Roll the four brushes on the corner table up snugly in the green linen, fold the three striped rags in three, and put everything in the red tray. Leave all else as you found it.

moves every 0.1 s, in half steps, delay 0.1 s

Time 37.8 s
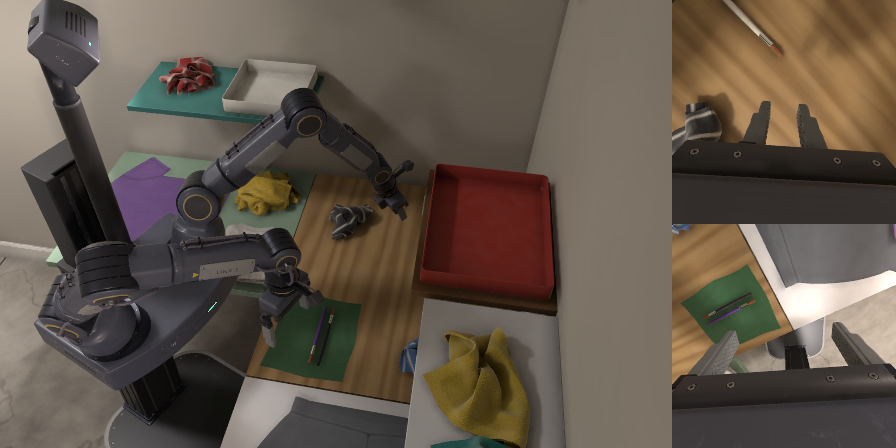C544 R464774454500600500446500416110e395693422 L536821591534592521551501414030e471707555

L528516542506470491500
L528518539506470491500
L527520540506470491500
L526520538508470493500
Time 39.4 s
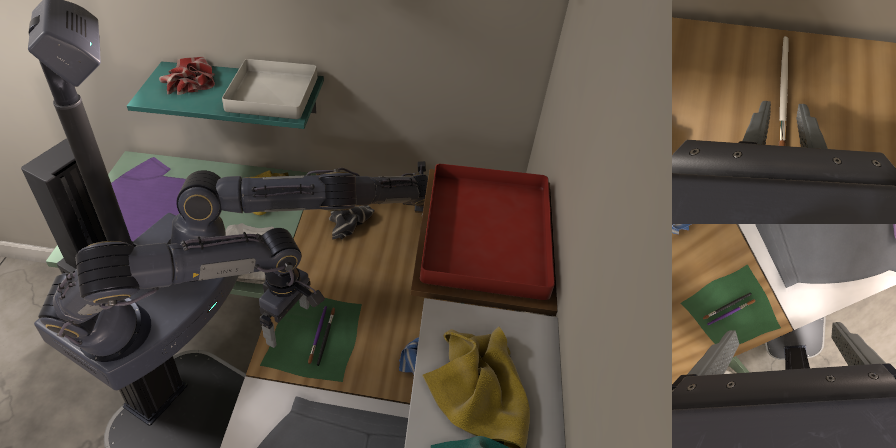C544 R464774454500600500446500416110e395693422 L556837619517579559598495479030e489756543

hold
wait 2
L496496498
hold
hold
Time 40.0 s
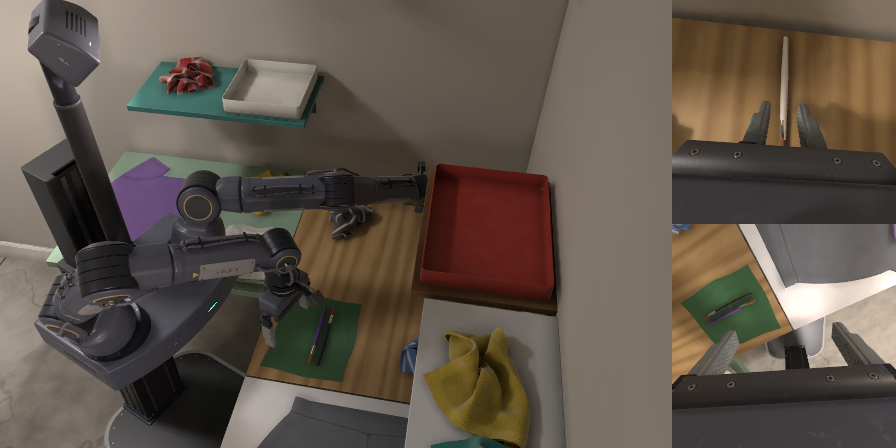C544 R464774454500600500446500416110e395693422 L556837619517579559597495478030e489755543

hold
L500508504500500500497
L502518511
L499524514
L498522513
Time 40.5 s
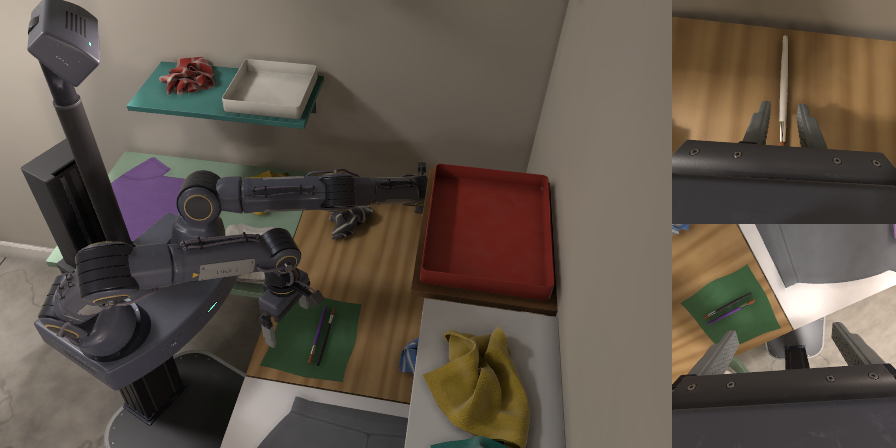C544 R464774454500600500446500416110e395693422 L556839620517579559598495478030e488758544

L500520512
L502522511501500497496
L501522513
L500520512500500500500
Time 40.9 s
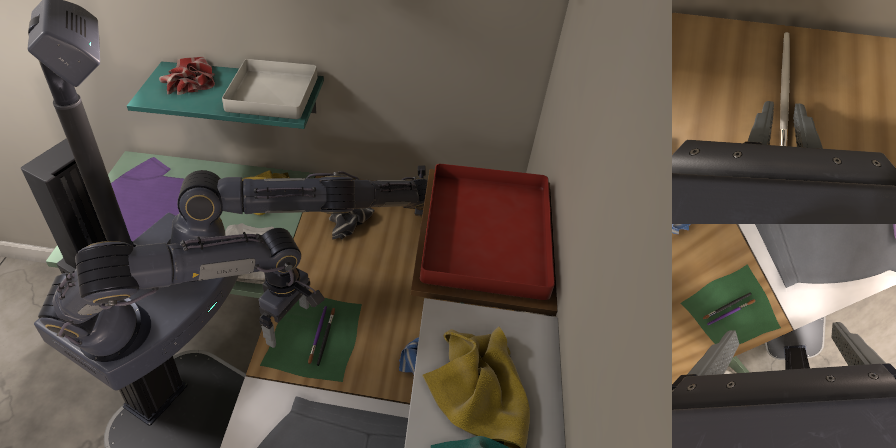C544 R464774454500600500446500416110e395693422 L557844622517579559598495478023e488763548

L500512507
hold
hold
hold
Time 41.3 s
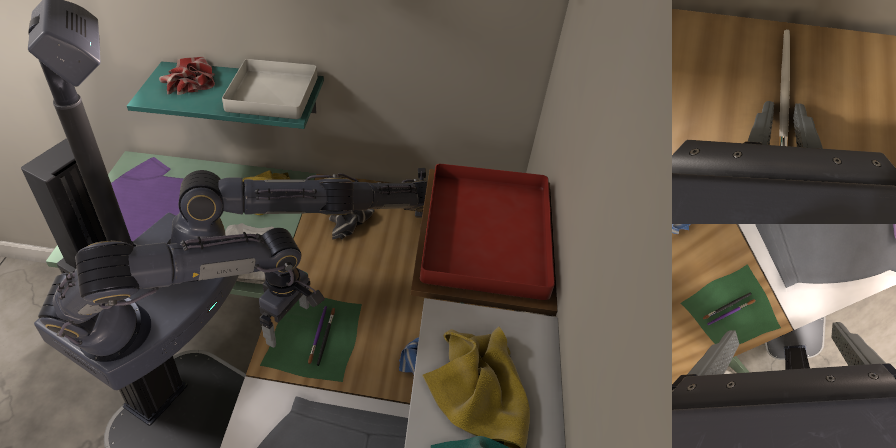C544 R464774454500600500446500416110e395693422 L557847624517579559598495479023e487767551

L497496499500500500496
hold
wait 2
L496498500500500500496
L497498499500500500496
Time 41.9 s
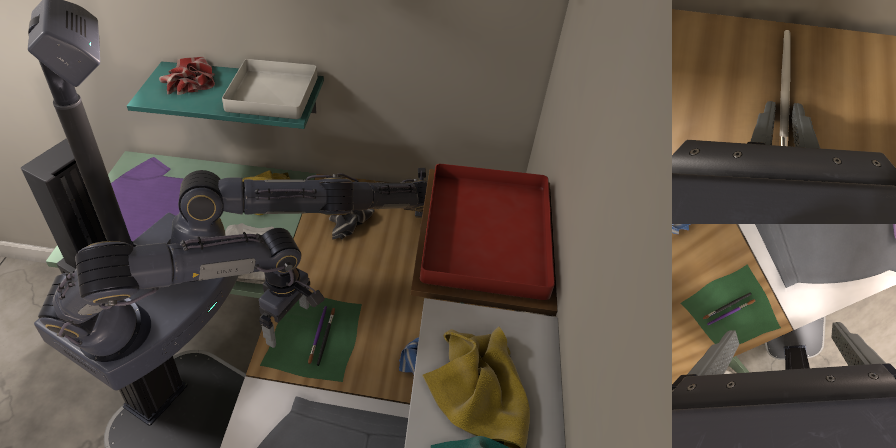C544 R464774454500600500446500416110e395693422 L557847624517579559598495479017e487767552

L497496499500500500496
L497496499500500500496
L497496499499500498497
L497498499499500498497
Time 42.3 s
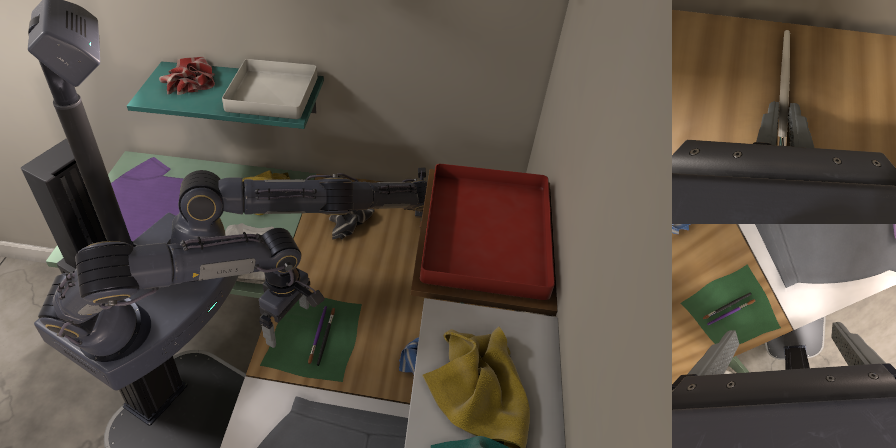C544 R464774454500600500446500416110e395693422 L557847624517579559598495479010e487767552

hold
hold
L497498499502500499497
hold
hold
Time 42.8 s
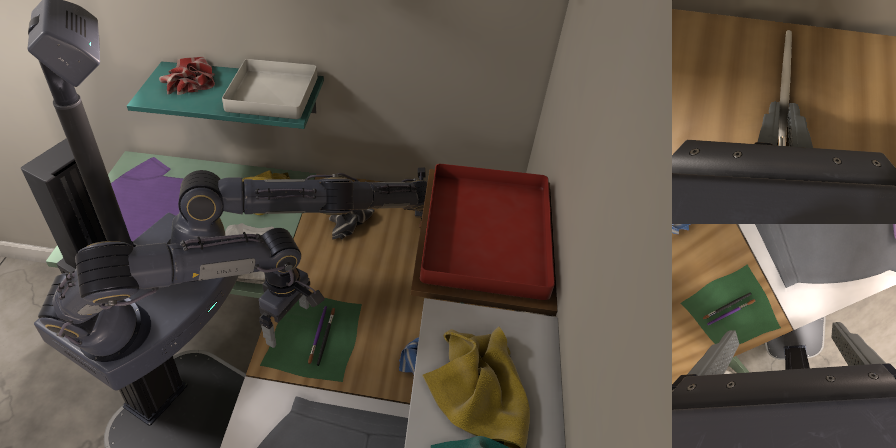C544 R464774454500600500446500416110e395693422 L557847624518579559598494479009e487767551

L490478487500506500500
L482456474500512500500
L477440462500516500500
L472440461500514500500
